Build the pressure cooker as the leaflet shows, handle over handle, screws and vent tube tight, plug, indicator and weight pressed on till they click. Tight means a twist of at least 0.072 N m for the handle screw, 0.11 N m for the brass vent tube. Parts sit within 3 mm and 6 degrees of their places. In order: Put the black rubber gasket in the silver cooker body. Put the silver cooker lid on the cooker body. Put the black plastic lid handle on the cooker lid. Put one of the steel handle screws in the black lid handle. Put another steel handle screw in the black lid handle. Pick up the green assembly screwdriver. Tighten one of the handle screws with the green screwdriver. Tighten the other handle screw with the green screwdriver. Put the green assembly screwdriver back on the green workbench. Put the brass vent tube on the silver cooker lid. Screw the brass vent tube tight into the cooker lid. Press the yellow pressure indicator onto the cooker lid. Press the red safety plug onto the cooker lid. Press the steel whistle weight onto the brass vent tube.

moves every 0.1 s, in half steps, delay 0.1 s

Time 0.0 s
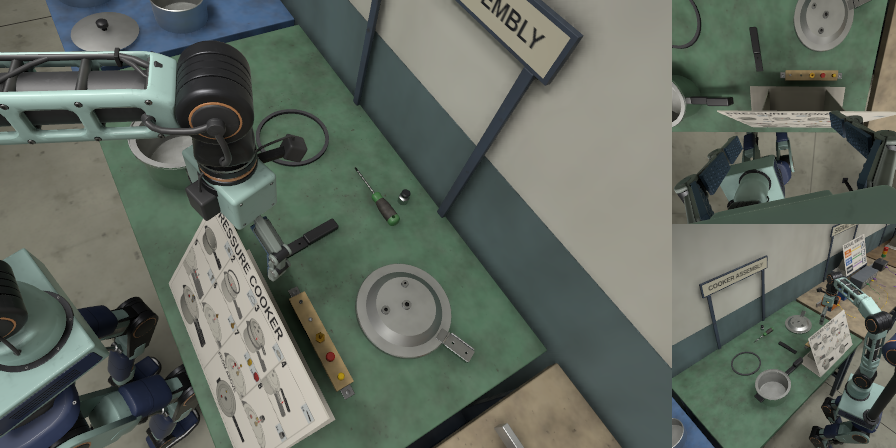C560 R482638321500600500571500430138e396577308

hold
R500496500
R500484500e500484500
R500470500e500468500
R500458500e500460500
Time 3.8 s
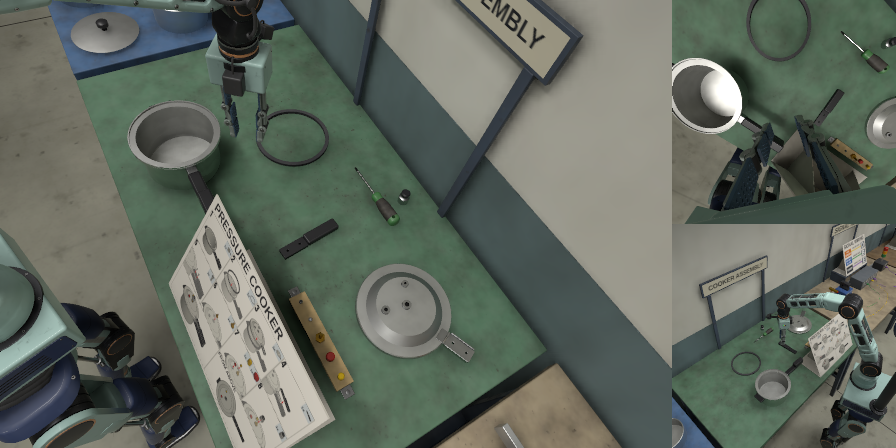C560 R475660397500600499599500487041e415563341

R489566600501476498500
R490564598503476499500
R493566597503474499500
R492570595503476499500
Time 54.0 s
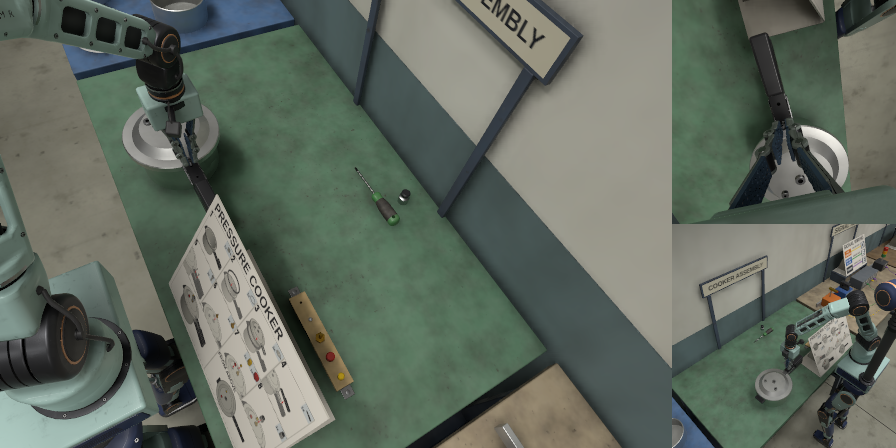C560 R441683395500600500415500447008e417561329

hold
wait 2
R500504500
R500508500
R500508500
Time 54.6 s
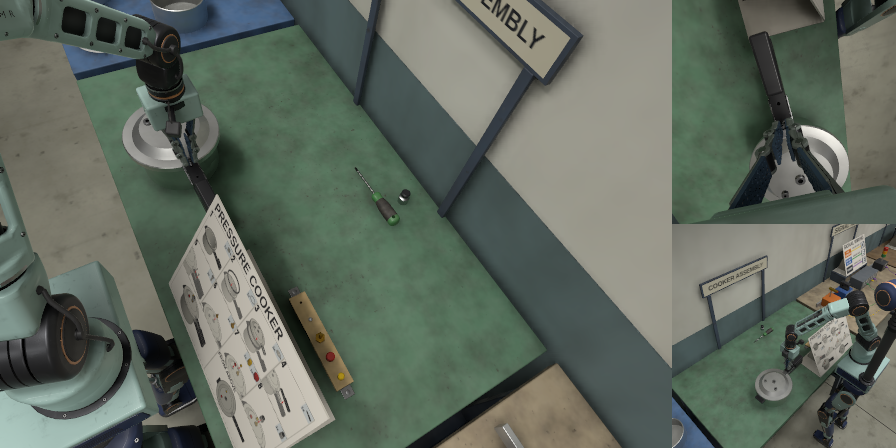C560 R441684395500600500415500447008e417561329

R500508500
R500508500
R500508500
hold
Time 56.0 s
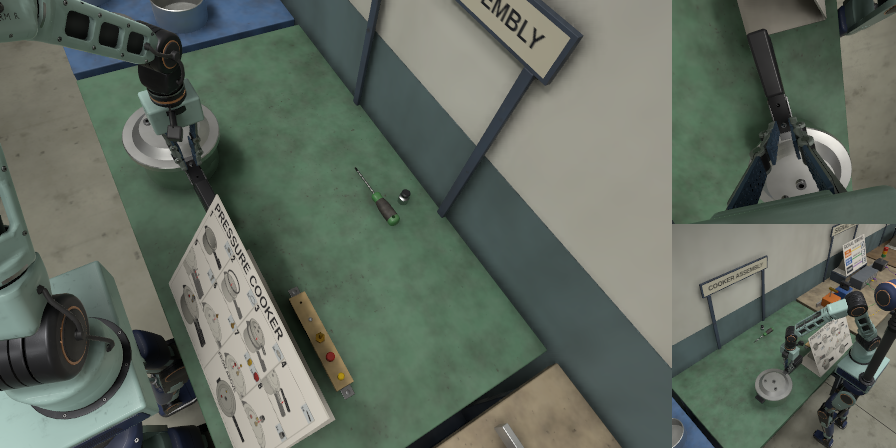C560 R441686395500600500415500447020e417562331

R500486500
R506476499
R519470498500500500520
R543472491
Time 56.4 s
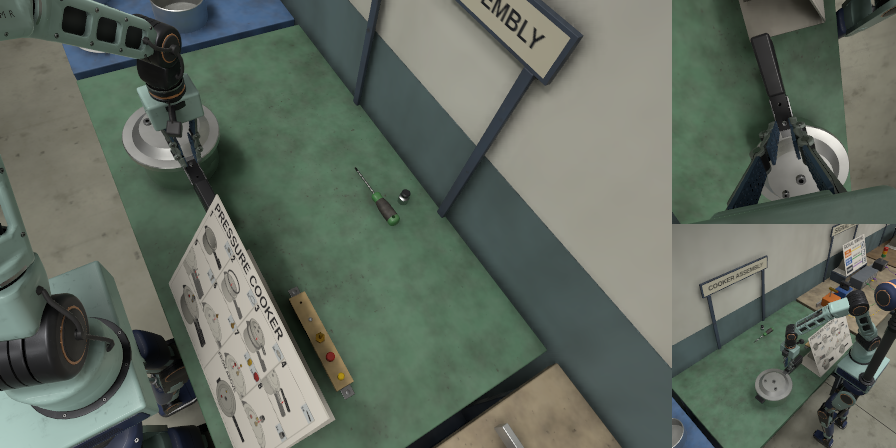C560 R442682395500600500415500447020e417561329

R569478484
R593486475
R605498467
R611512456498502500500
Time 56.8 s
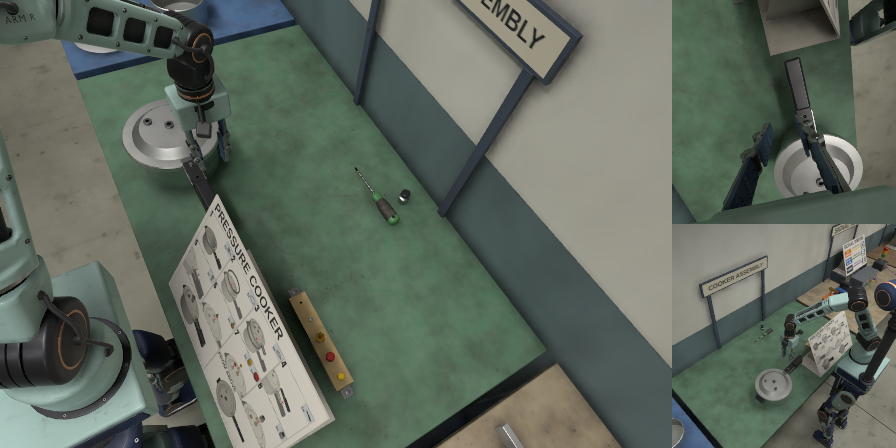C560 R456678391500600500415500447040e422559327

R606522451
R600532441
R593538436500502498500
R585542428
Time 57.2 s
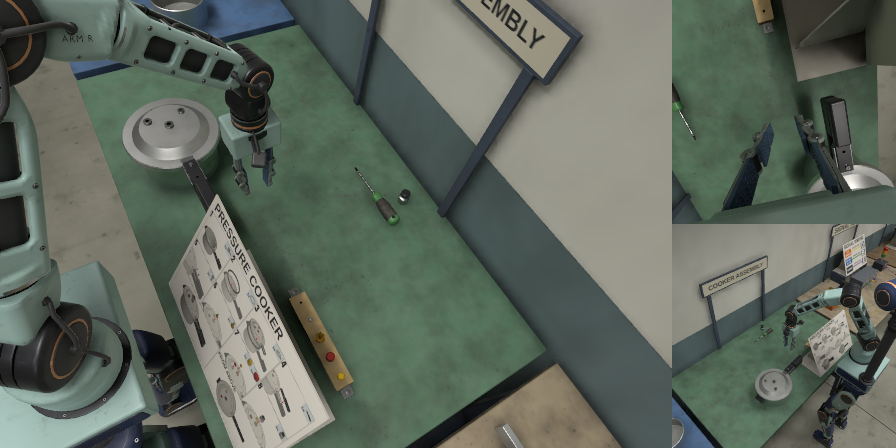C560 R482684378500600500415500448040e432561328

R578544422
R572544411
R565544405500502500500
R556544399
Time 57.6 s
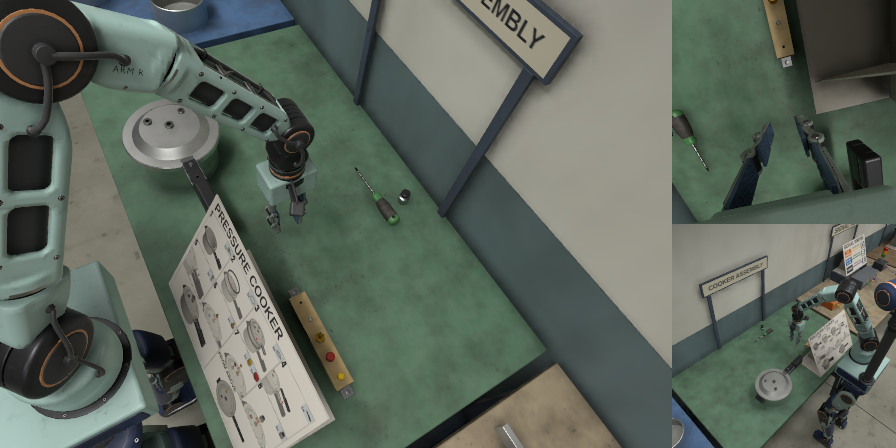C560 R497692363500600500414500448040e443563328

R548544398
R541542394
R533538391498502498500
R525534399
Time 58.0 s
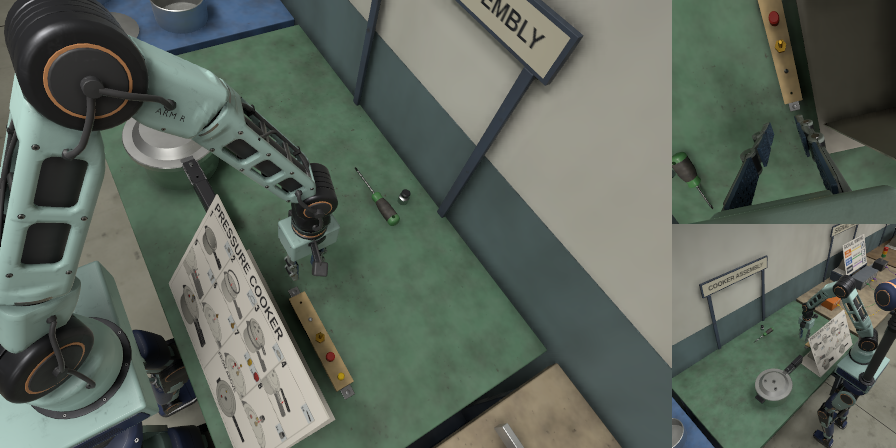C560 R509703338500600500414500449040e455565324

R517530410
R510522435
R507514458
R502506480
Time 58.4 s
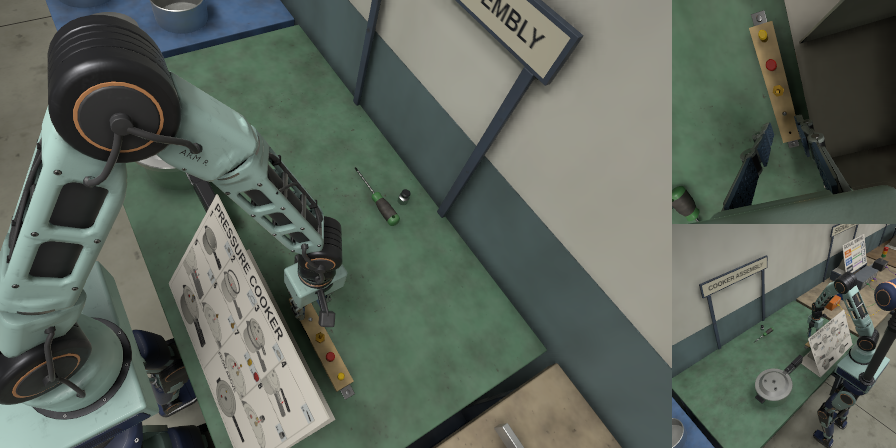C560 R512709320500600500414500450040e464566317

hold
R500500500
hold
hold
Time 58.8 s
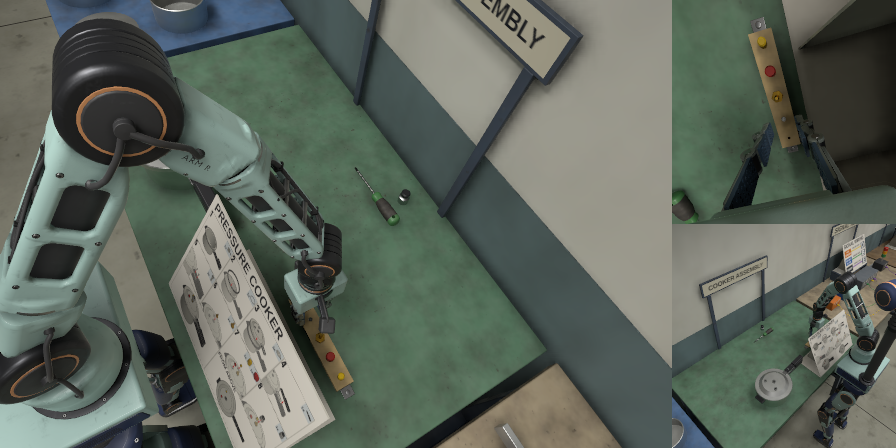C560 R512709319501600500414500450040e465566316

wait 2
R500506500500500500480
R500514500
R502522500
R502528498
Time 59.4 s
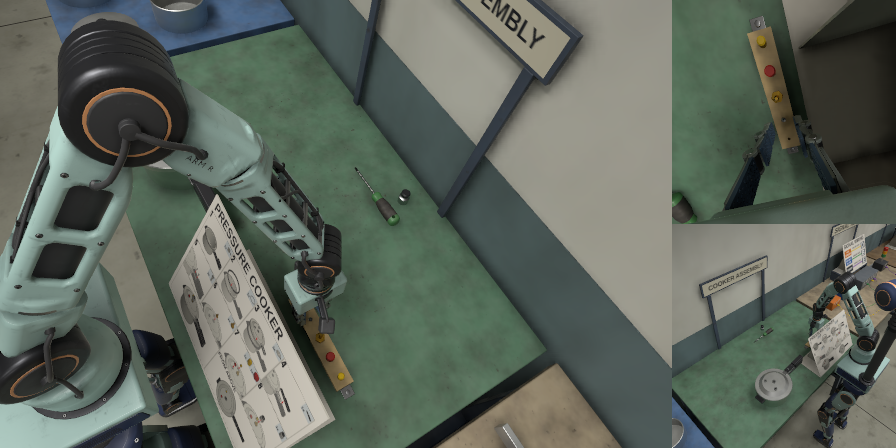C560 R512711319500600500414500450030e466567317

R500528498
R500524500
R500516500
R500508500
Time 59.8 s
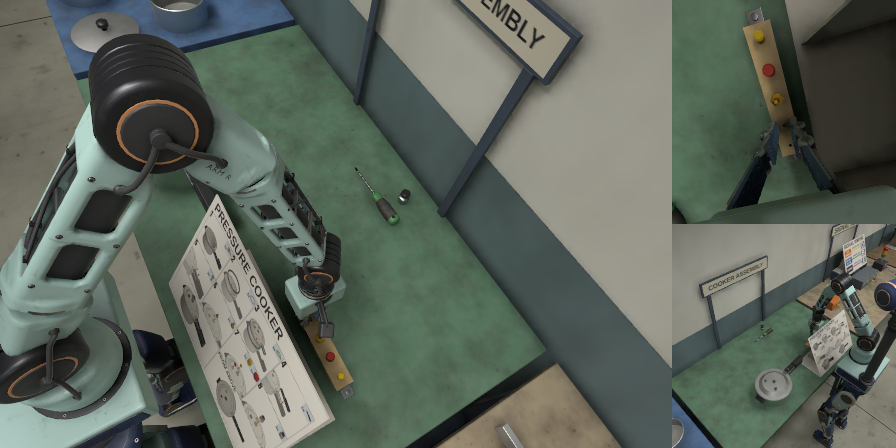C560 R512717319501600500414500450020e470570318

hold
R500502500
hold
hold
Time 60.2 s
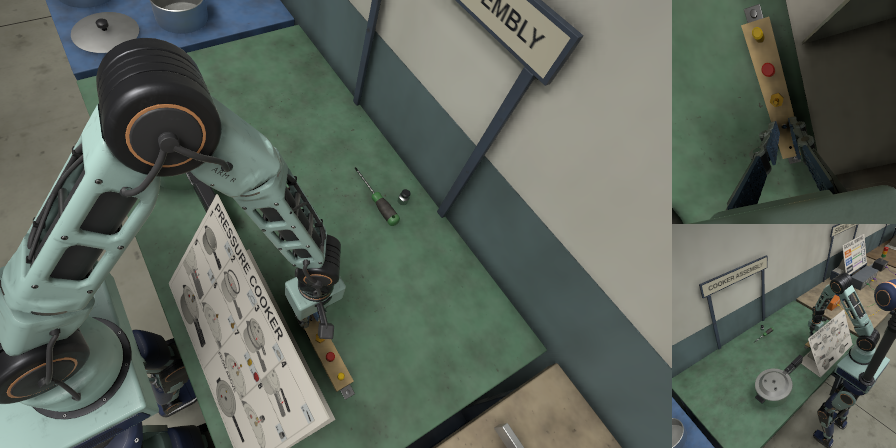C560 R512718319501600500414500450020e471571318

R500500500500500500480
hold
hold
hold
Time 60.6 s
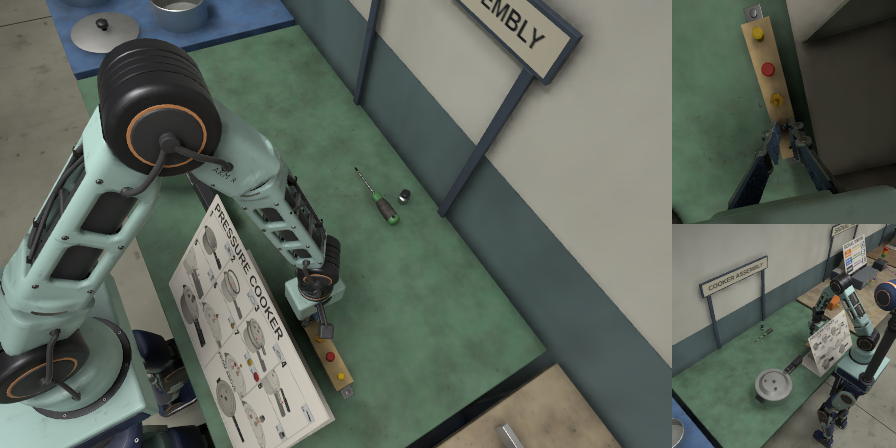C560 R512718319501600500414500450010e471571318

hold
hold
hold
hold
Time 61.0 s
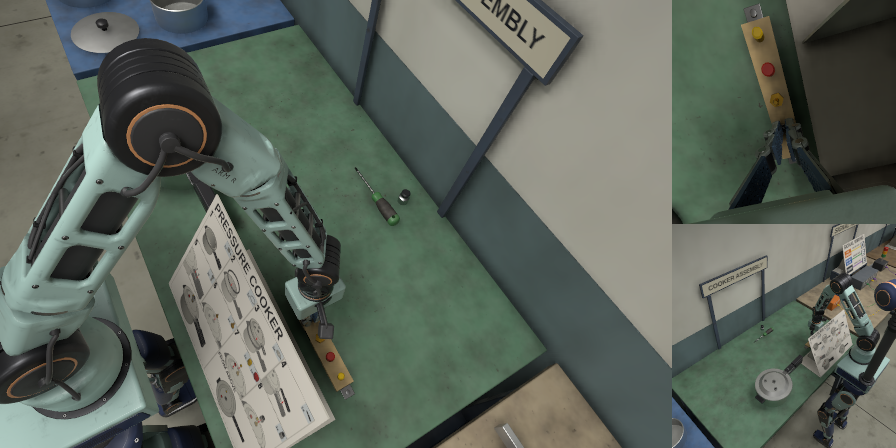C560 R512718319501600500414500450008e471571318

R500494500
R500486500
R500476500
R500468502
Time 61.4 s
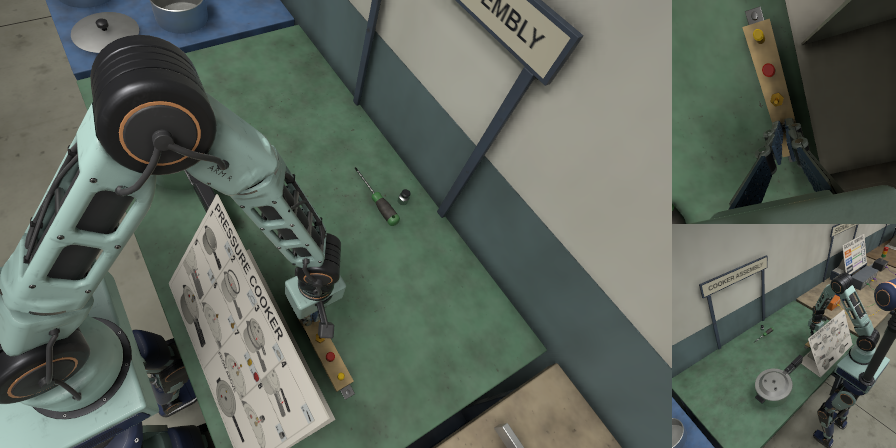C560 R513716319501600500414500450008e470570318

R497462514
R498458530
R493458554
R487458579
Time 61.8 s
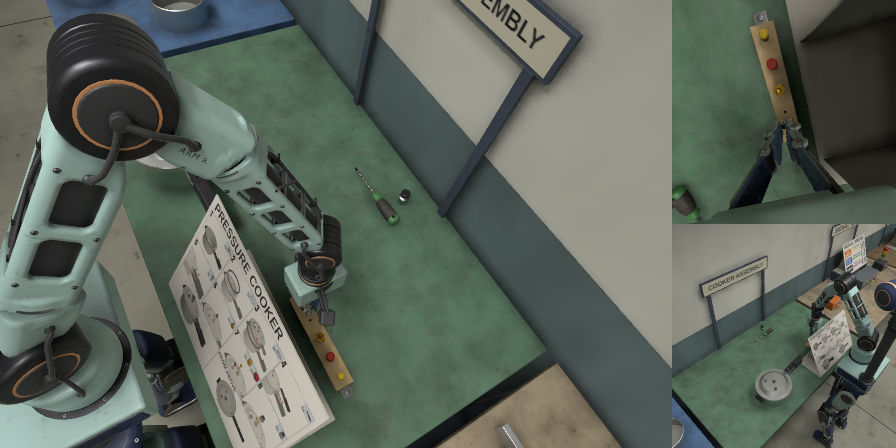C560 R512707323501600500414501450008e463566318

R480458596
R473458609
R462460611
R453460607502498500500
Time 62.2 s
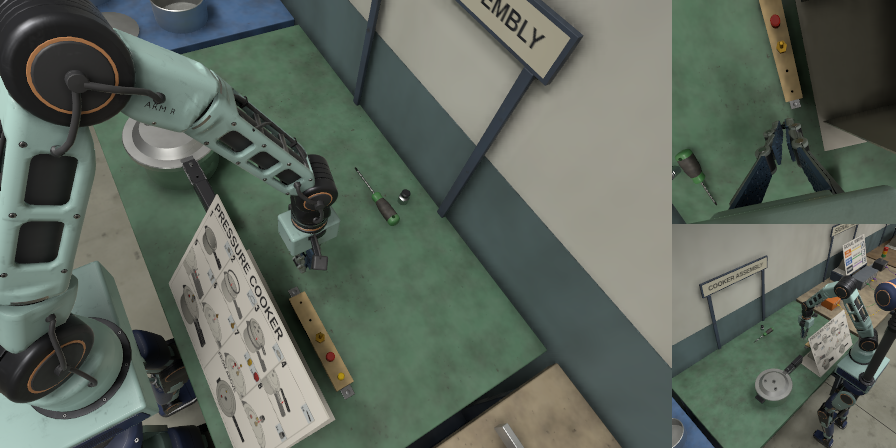C560 R507698345501600499414500450008e453564324

R444460599
R435458593
R423458584500498502500
R414460576
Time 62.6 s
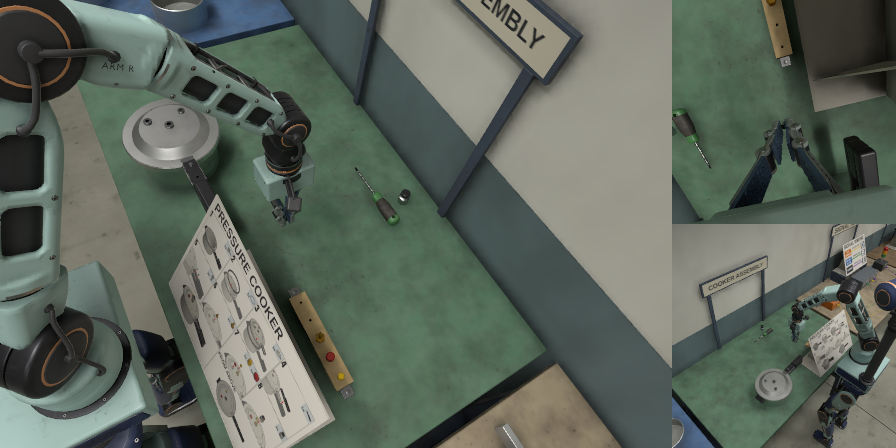C560 R494689366501600500414500449008e441562327

R406460568
R402462557502498500500
R394470547
R390480538
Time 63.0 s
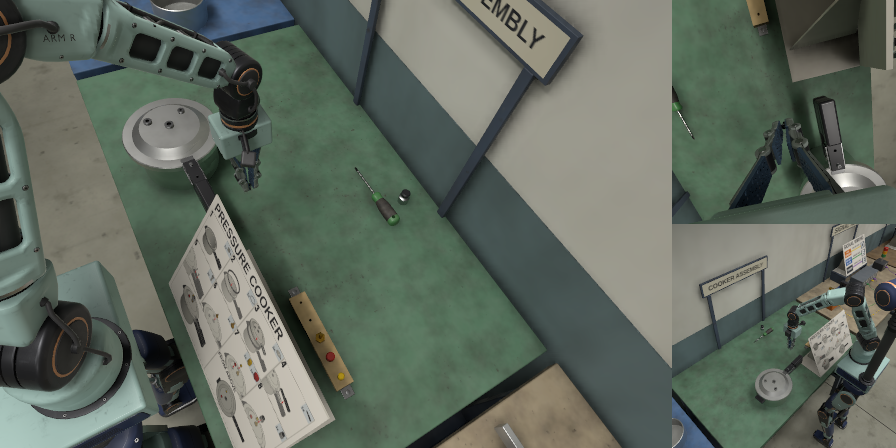C560 R473680380501600500415501448008e430559325

R393492531
R406502521
R430508512500498502500
R458508507
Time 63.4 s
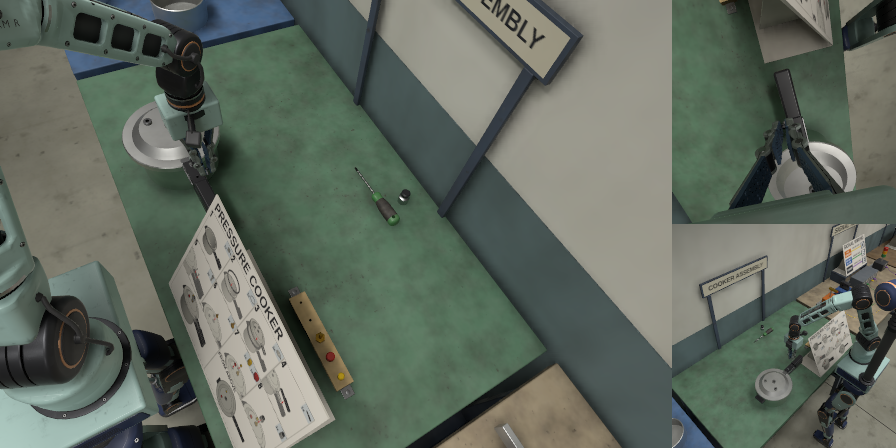C560 R451679386501600500415500448008e422557322

R481504504
hold
hold
hold
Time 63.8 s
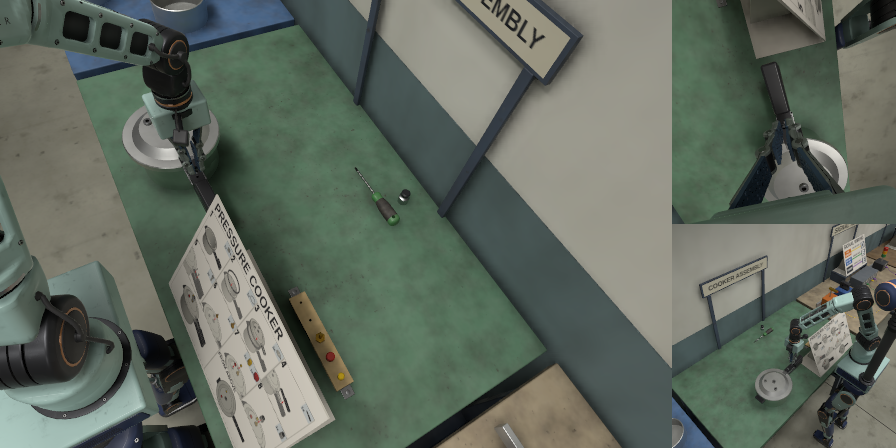C560 R447680387500600500415500447008e420557323

hold
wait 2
R500504500
R498508500
R498512502
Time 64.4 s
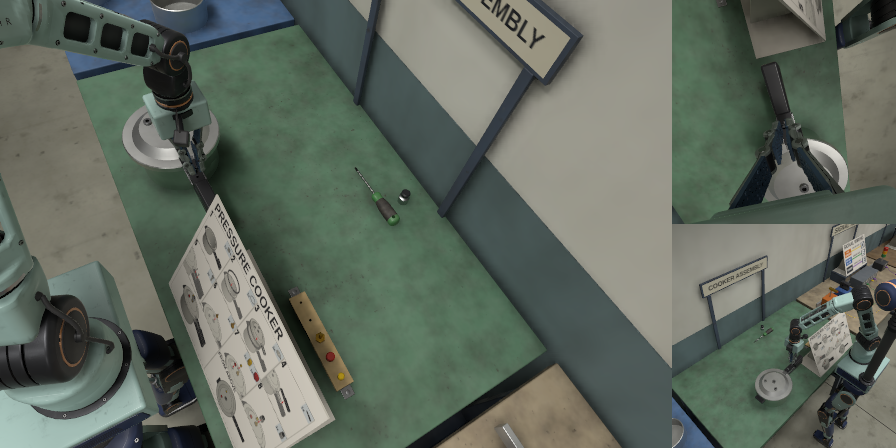C560 R447680387500600500415500447008e420557323

R498514502
R498514502
R498510502
hold
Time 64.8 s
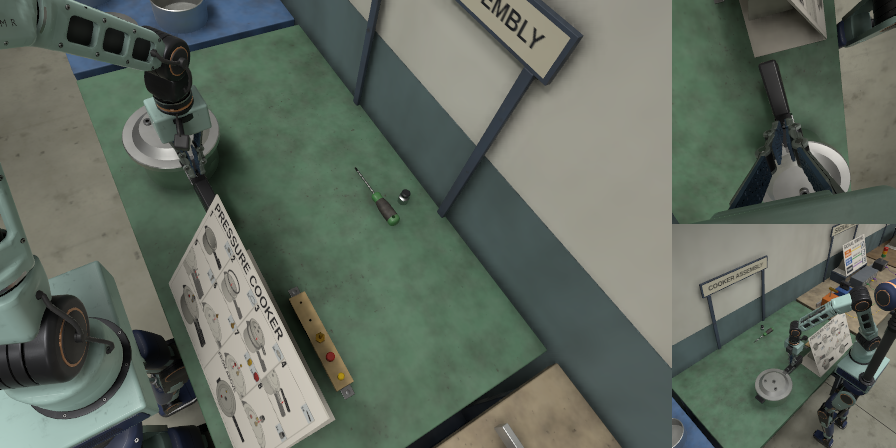C560 R446683387500600500415500447008e420558324

hold
R500500500
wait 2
R500504500
R500508500
R500510500
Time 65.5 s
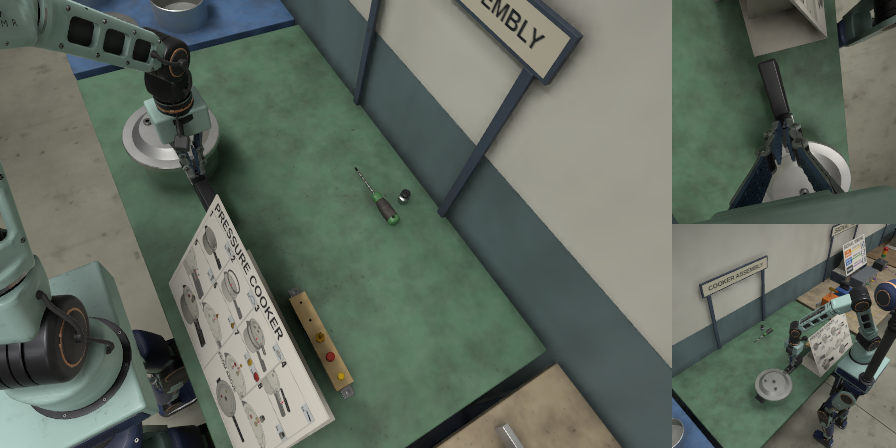C560 R446684387500600500415500447008e420558325

R500500500
hold
hold
hold
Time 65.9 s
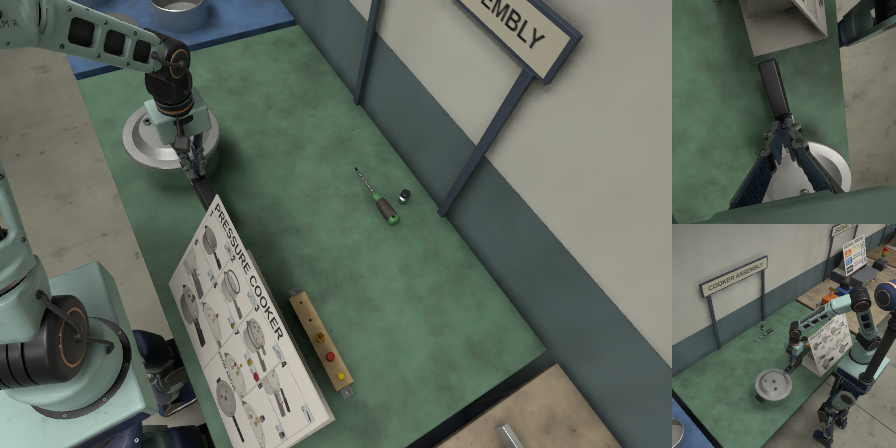C560 R446684387500600500415500447008e420558325

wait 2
R498498500
hold
R500498502
R499498504
hold
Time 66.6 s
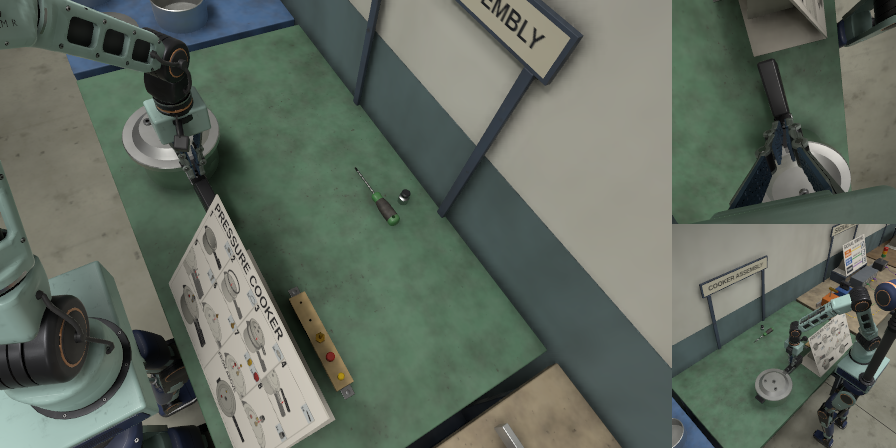C560 R446684387500600500415500447008e420558325

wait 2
R500502500
R500504500
R500508500
R500508500
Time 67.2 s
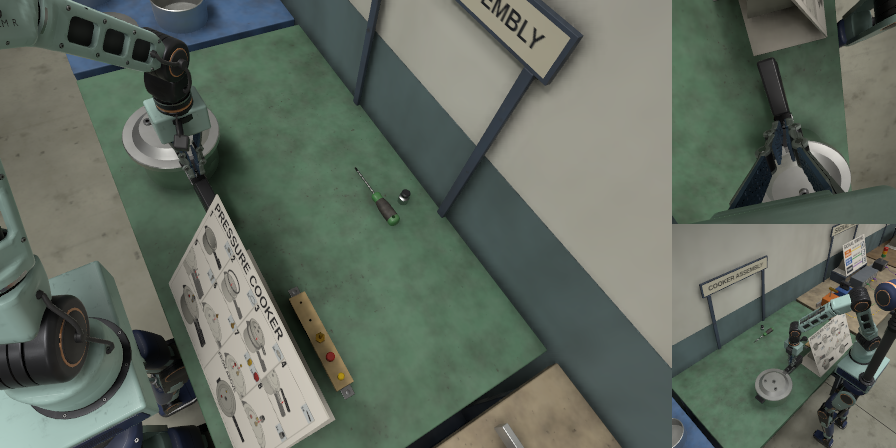C560 R446684387500600500415500447008e420559325

R500508500
R500508500
R500508500
hold
